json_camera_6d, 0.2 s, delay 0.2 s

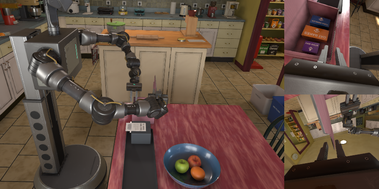R 89 -19 1286, 1 -48 88, -100 -6 -2, 24. L -60 36 1525, -3 94 -33, -100 -3 -1, 24. Base. Camera 832, 3 -88 -48
{"right": {"position": [0.089, -0.019, 1.286], "rotation": [-0.066, 0.873, 0.482, -0.998, -0.062, -0.024], "gripper": 0.024}, "left": {"position": [-0.060, 0.036, 1.525], "rotation": [0.023, -0.327, -0.945, -0.999, -0.034, -0.013], "gripper": 0.024}, "base": [0.000, 0.000, 0.000]}

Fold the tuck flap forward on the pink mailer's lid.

{"right": {"position": [0.089, -0.022, 1.290], "rotation": [-0.065, 0.873, 0.483, -0.998, -0.062, -0.023], "gripper": 0.000}, "left": {"position": [-0.059, 0.041, 1.523], "rotation": [0.018, -0.331, -0.944, -1.000, -0.027, -0.010], "gripper": 0.000}, "base": [0.000, 0.000, 0.000]}
